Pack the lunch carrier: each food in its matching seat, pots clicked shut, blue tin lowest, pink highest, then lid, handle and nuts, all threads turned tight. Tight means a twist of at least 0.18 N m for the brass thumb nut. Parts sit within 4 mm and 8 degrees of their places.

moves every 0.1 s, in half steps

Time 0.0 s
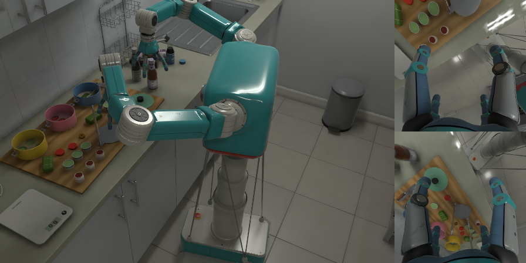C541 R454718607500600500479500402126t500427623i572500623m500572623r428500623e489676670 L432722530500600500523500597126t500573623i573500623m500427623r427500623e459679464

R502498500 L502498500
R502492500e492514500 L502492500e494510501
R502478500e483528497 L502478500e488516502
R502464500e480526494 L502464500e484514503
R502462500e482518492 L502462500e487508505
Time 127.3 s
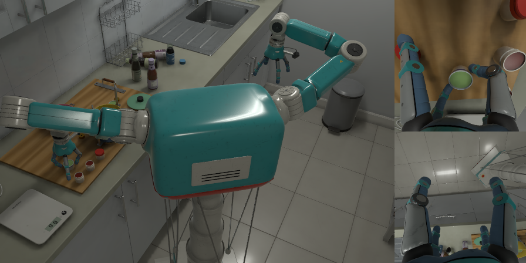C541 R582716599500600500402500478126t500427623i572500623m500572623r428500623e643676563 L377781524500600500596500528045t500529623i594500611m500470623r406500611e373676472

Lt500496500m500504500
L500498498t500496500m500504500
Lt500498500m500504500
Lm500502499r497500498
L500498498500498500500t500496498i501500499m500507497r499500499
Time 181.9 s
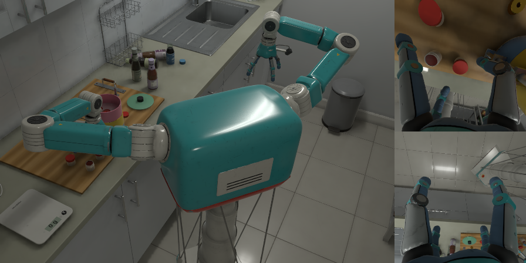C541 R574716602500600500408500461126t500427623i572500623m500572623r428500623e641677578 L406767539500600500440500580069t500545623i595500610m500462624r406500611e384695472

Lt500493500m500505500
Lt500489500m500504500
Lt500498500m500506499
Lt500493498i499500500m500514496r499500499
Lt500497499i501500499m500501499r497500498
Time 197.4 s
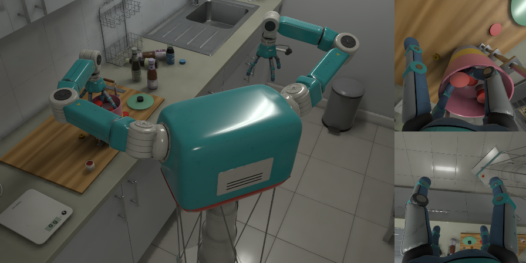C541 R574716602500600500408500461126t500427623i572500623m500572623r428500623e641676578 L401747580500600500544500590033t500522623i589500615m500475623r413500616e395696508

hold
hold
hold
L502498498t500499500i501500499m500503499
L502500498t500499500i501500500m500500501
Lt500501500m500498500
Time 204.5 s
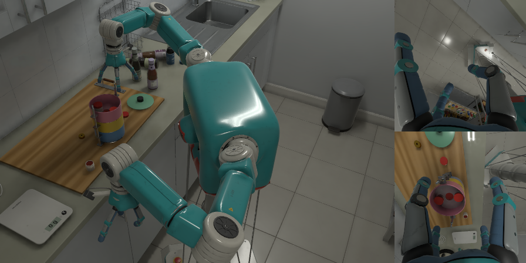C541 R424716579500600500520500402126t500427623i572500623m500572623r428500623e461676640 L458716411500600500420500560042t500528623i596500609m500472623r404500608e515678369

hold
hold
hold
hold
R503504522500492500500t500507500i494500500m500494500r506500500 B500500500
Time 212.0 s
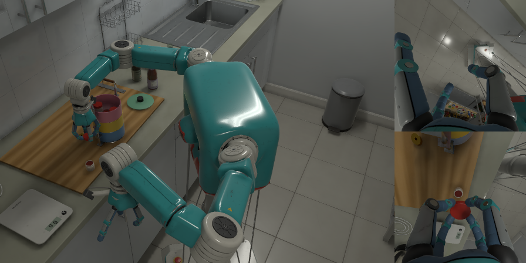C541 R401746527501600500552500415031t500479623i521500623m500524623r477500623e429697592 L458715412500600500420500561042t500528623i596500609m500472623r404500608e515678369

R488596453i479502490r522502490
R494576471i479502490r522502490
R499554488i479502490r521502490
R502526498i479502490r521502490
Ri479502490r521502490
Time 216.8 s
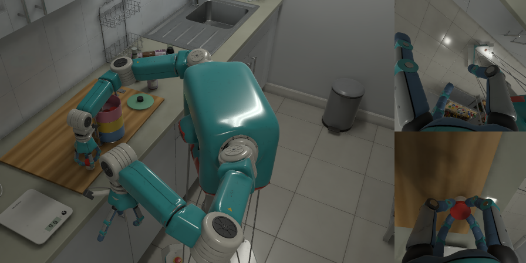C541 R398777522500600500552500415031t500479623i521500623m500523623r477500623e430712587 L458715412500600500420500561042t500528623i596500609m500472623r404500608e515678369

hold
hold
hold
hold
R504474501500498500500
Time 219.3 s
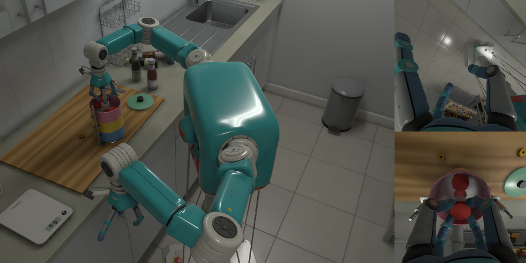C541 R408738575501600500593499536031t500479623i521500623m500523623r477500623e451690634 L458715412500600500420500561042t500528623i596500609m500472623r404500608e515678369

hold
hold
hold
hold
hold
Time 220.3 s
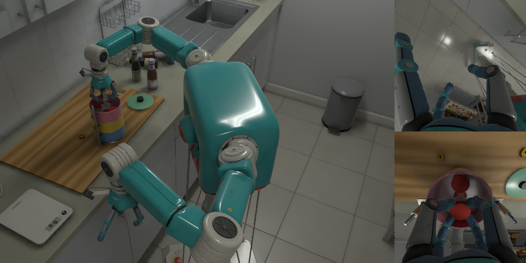C541 R408740575500600500593500536031t500479623i521500623m500523623r477500623e451690634 L458715412500600500420500561042t500528623i596500609m500472623r404500608e515678369

R500540502
R500534500
R502526500
R502520500
hold
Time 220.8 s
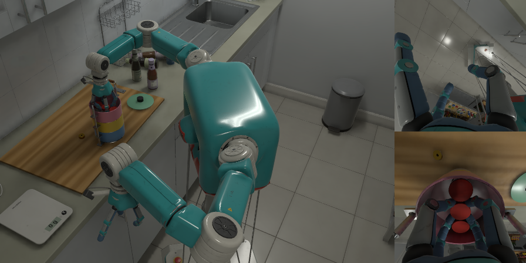C541 R408749575501600500593499537031t500479623i521500623m500523623r477500623e450694634 L458715412500600500420500561042t500528623i596500609m500472623r404500608e515678369

R502500500
hold
hold
R502500502t500513494i481500491m499480491r519500491
Rt500505499i493500498m500493498r507500498
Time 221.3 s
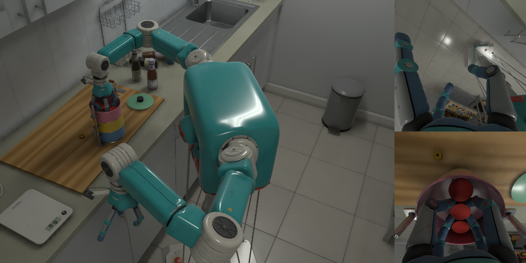C541 R408749575500600500593500537031t500479623i521500623m500523623r477500623e451694634 L459715412500600500420500561042t500528623i596500609m500472623r404500608e515678369

Rt500499500i501500500m500501500r499500500
R500502500t500498500i502500500m500502500r498500500
Rt500497500i503500500m500503500r497500500
Rt500496500i504500500m500503500r497500500
Rt500494500i506500500m500505500r494500500
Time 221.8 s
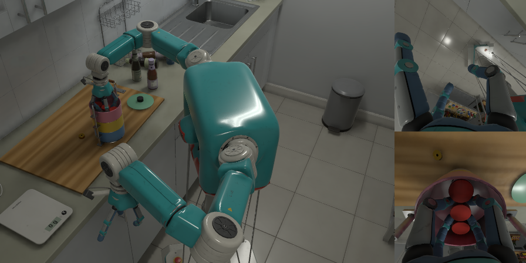C541 R408750575501600500593500537040t500474623i526500623m500527623r473500623e450694634 L458715412500600500420500561042t500528623i596500609m500472623r404500608e515678369

R502496502m500503500r496500500
Rr498500500
R502488500
R502474500t500499500
R500452500
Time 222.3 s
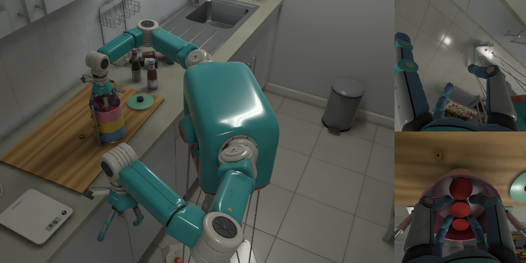C541 R408746575500600500593500537046t500470623i530500623m500530623r470500623e451693634 L458715412500600500420500561042t500528623i596500609m500472623r404500608e515678369

R502432502
R502418502
R502412500
R504420499
R504440499
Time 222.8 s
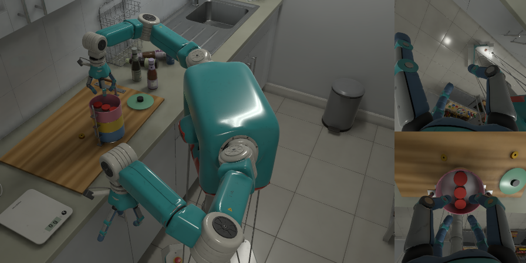C541 R408727575500600500593500537047t500470623i530500623m500530623r470500623e451686633 L458715412500600500420500561042t500528623i596500609m500472623r404500608e515678369

R502466502
R502486502
hold
hold
R512500518502508502500
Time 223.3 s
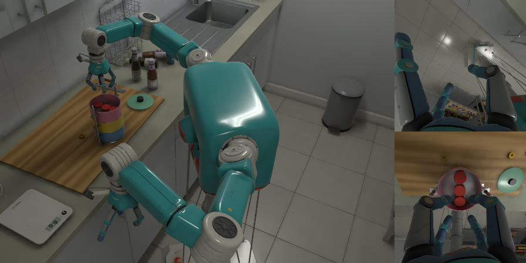C541 R408723575501600500593500537047t500470623i530500623m500530623r470500623e451684633 L458715412500600500420500561042t500528623i596500609m500472623r404500608e515678369

R523502542502516502500
R540504571500526500500
R550506592500532500500e589474565
R554510599500534500500
R551518596500534500500
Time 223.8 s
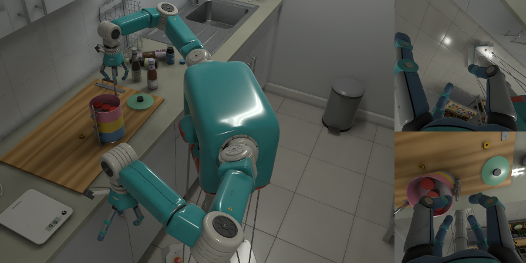C541 R420726597500600500599500511047t500470623i530500623m500530623r470500623e469679646 L459715412500600500420500561042t500528623i596500609m500472623r404500608e515678369

R544540593500536500500
R539560588500536500500
R536574584500536500500
R533580579500536500500
R528584576500536500500
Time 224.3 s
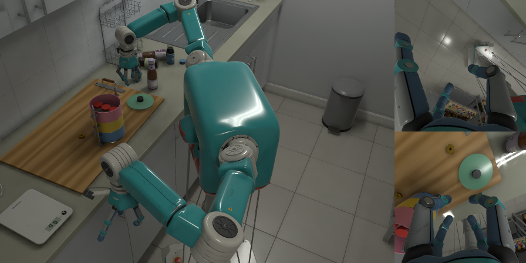C541 R429744620500600500597500477047t500470623i530500623m500530623r470500623e490672652 L459715412500600500420500561042t500528623i596500609m500472623r404500608e515678369

R528586574502534500500
R527584570502532500500
R523578563500528502500
R518564545500520502500
R512544526500512500500
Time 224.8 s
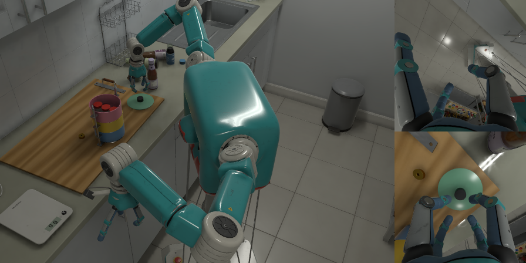C541 R435765635500600500589500454047t500470623i530500623m500530623r470500623e494672653 L459715412500600500420500561042t500528623i596500609m500472623r404500608e515678369

R504522509
hold
R502498500
hold
hold
hold
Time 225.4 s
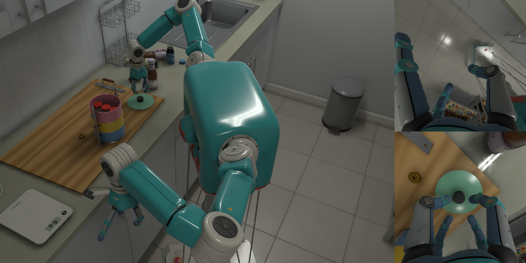C541 R436767636500600501588500453047t500470623i530500623m500530623r470500623e493673653 L459715412500600500420500561042t500528623i596500609m500472623r404500608e515678369

R500514500500502500500
R500532498
R500542498
R498544498
R500540498
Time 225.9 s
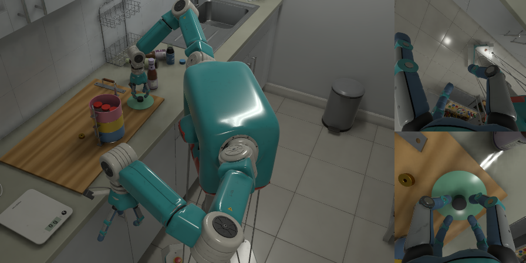C541 R435774636501600500588500452047t500470623i530500623m500530623r470500623e489677654 L458715412500600500420500561042t500528623i596500609m500472623r404500608e515678369

R500530500
R502518502
R502508500t500504500i496500500m500495500r504500500
R502502500t500505500i495500500r505500500
R500500500t500505500i495500500m500494500r505500500
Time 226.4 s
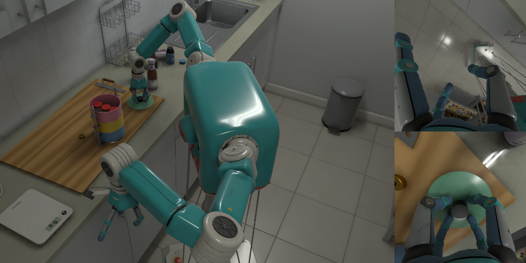C541 R435781635500600501588500452041t500473623i527500623m500527623r473500623e487680654 L459715412500600500420500561042t500528623i596500609m500472623r404500608e515678369

Rt500505500i495500500m500494500r505500500
Rt500505500i495500500m500494500r505500500
Rt500505500i495500500m500494500r505500500
Rt500505500i495500500m500494500r505500500
Rt500500499i495500500m500499500r501500500
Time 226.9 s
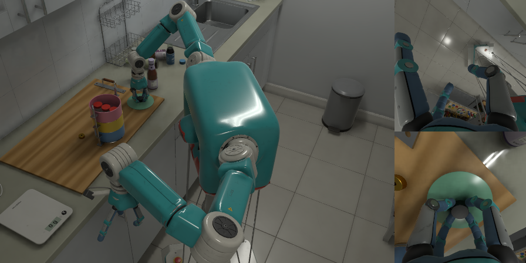C541 R435781635500600501588500452029t500478624i522500623m500521624r478500623e487680654 L459715412500600500420500561042t500528623i596500609m500472623r404500608e515678369

Rt500504498i495500498m500493497r505500498
Rt500511495i487500493m500484492r515500493
Rt500517492i479500488m500477487r522500488
R502496502t500513494i484500492m500481490r518500491
R502482502r517500492
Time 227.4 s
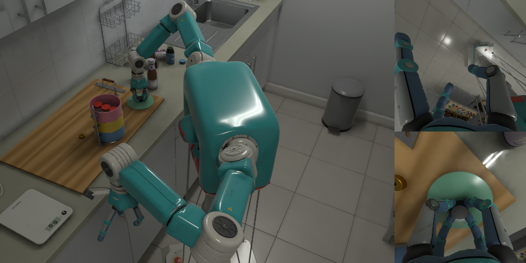C541 R435781636500600501588500452026t500480623i519500623m500519623r480500623e487680654 L458715412500600500420500561042t500528623i596500609m500472623r404500608e515678369

R502464498m500482491
R498438488498494500500
R495414478498486500500t500513494i483500492m500481491r518500492
R491396469500480500500t500515493i481500490m500478489r521500490
R492388461500476500500t500517492i479500489m500476487r523500488
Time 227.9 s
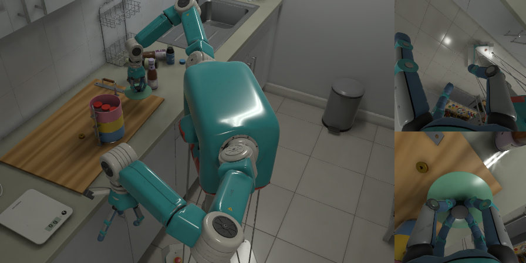C541 R434763632500600500592500460026t500480623i519500622m500519623r480500623e493673653 L459715412500600500420500561042t500528623i596500609m500472623r404500608e515678369

R491388455500474500500t500517491i478500488m500475486r524500487
R491390455500474500500
R488390451500472500500
R486392446500470498500
R484402436500470498500
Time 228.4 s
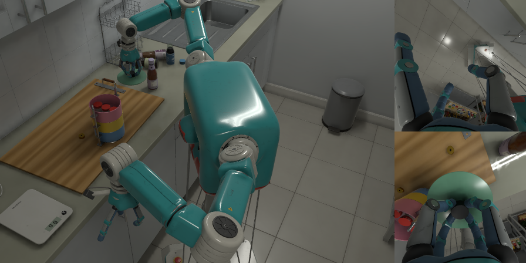C541 R430731617500600500599500487026t500480623i519500622m500519623r480500623e494669652 L459715412500600500420500561042t500528623i596500609m500472623r404500608e515678369

R481414428500470500500
R478440417500470500500
R476466407500470500500e410532480
R474486397498470500500e401530468
R472496387498468500500e394530455
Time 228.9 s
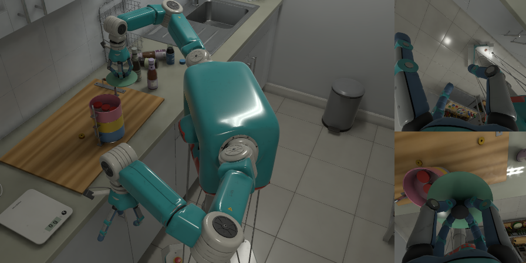C541 R424720592500600500599500516026t500480623i519500622m500519623r480500623e474677648 L458715412500600500420500561042t500528623i596500609m500472623r404500608e515678369

R473502389500468500500e397530446
R476504397500472500500
R482506422500478500500
R489508449498486500500
R497504476498494500500
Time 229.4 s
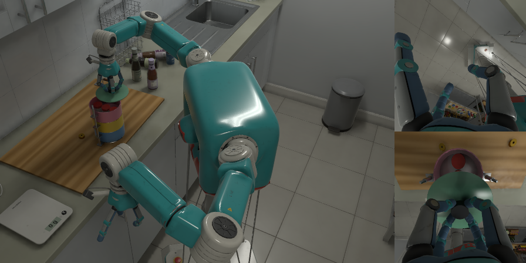C541 R418723571500600500593500536026t500480623i519500622m500519623r480500623e452683634 L458716412500600500420500561042t500528623i596500609m500472623r404500608e515678369

hold
R502498502
hold
hold
hold
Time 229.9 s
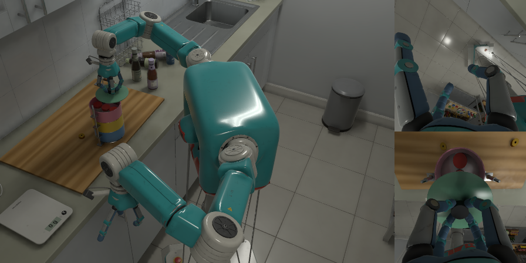C541 R418723571500600500593500536026t500480623i519500622m500519623r480500623e452683634 L458715412500600500420500561042t500528623i596500609m500472623r404500608e515678369

hold
R487506507
R470516514
R457526521
R454532522
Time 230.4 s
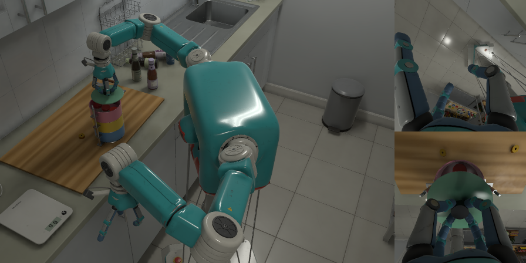C541 R411728574500600500593500536026t500480623i519500622m500519623r480500623e451686634 L458715412500600500420500561042t500528623i596500609m500472623r404500608e515678369

R468540515
R487544507
R498536502
R502526500
R502518500
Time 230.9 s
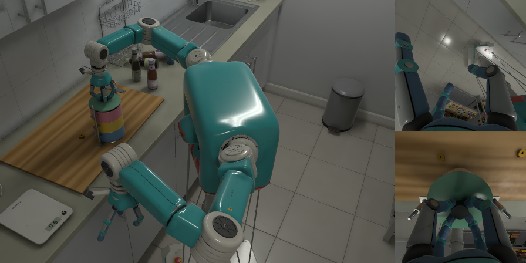C541 R408738575500600500593500536026t500480623i519500622m500519623r480500623e451690634 L458715412500600500420500561042t500528623i596500609m500472623r404500608e515678369

R502512500
R502506500
R502500500
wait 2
Rt500509496i488500494m499487494r513500494
R502502502t500499500i499500500m500499500r501500500
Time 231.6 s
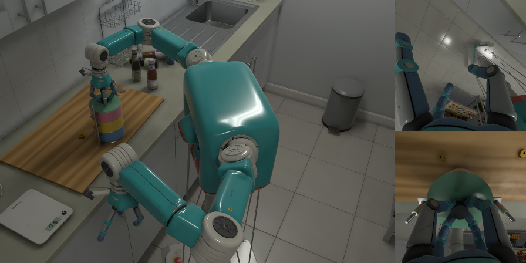C541 R408739575500600500593500536026t500480623i519500622m500519623r480500623e451691634 L459715412500600500420500561042t500528623i596500609m500472623r404500608e515678369

Rt500499500i501500500m500501500r499500500
Rt500498500i503500500m500503500r498500500
Rt500497500i503500500m500503500r497500500
Rt500492500i508500500m500510500r492500500
Rt500489500i509500500m500512500r489500500
R500498500t500489500m500512500r489500500
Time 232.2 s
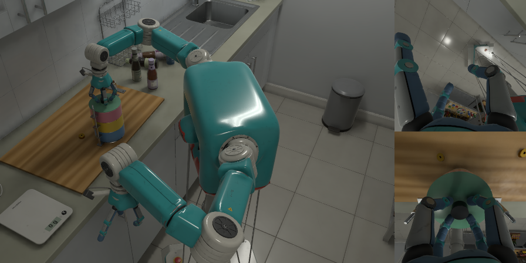C541 R408739575500600500593500536042t500472623i527500623m500527623r473500623e451691634 L459715412500600500420500561042t500528623i596500609m500472623r404500608e515678369

R500482500t500492500m500509500r491500500
R500462502t500502500i498500500m500499500r500500501
R495450524500510500500t500504500
R488450550500524498500r504500500
R480458580499538496500t500504500m500495500r506500499e532474526
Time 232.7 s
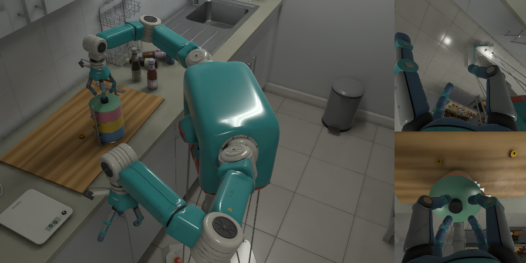C541 R407732579500600500595500531049t500469623i528500623m500531623r468500623e453688636 L458716412500600500420500561042t500528623i596500609m500472623r404500608e515678369

R472470602497548495500t500502500i501500500m500498500r502500499e539476531
R474492612497554495500t500504499i494500498m500494498r507500498
R479514613497556496500t500501500i499500500m500498500r502500500
R483534612498554498500t500504499i494500499m500493498r506500499
R486546609496554499500t500500501i502500501m500501501r499500501
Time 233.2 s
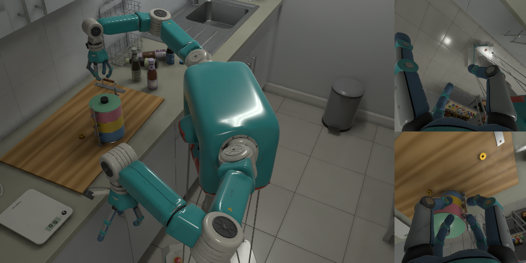C541 R400731609504600495598495480039t500473622i525500622m500525622r475500622e463685644 L458715412500600500420500561042t500528623i596500609m500472623r404500608e515678369

R489552604496552499500t500504499i494500498m500494498r506500498
R489552604498552498500t500499501i503500501m500503501r498500501
R489552604498552498500
R489552604496552501500
R488550607496552501500
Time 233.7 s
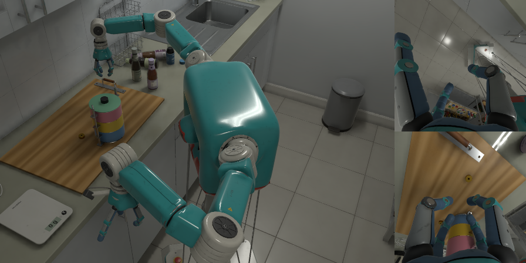C541 R397746637501599490577492436039t500473623i526500623m500526623r474500623e469688648 L458715412500600500420500561042t500528623i596500609m500472623r404500608e515678369

R488548607496552501500e493522497
R488550601498552500500e486528493
R489550592498548502500e477534488
R492544569498534502500
R495534542500520500500
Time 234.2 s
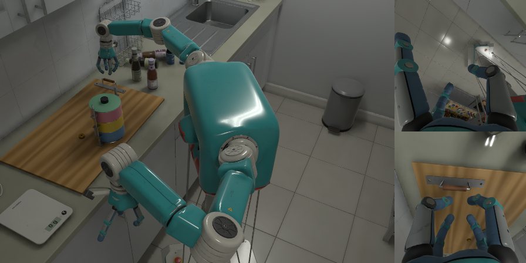C541 R393760662495599487543490410040t500473623i526500623m500527623r474500623e464697645 L459716412500600500420500561042t500528623i596500609m500472623r404500608e515678369

R500518518500510500500
hold
hold
hold
R500498500
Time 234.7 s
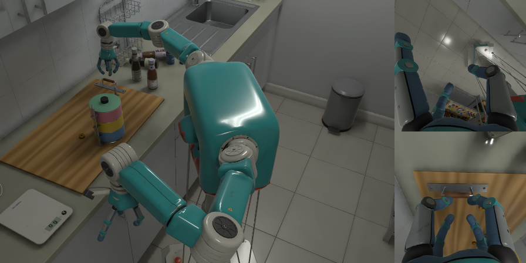C541 R393762665495599487539490408040t500473623i526500623m500527623r474500623e463699645 L459715412500600500420500561042t500528623i596500609m500472623r404500608e515678369

hold
hold
hold
R496520503500502500500
R493542506
R493552504500502500500
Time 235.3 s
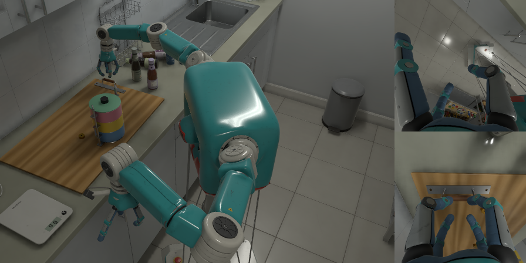C541 R393765665495599487538490408040t500473623i526500623m500527623r474500623e460702643 L459715412500600500420500561042t500528623i596500609m500472623r404500608e515678369

R498546502
R502528502
R502510502t500504500i497500500m500497500r504500500
R500502500t500505500i496500500m500496500
R500500500t500505500i496500500r505500500
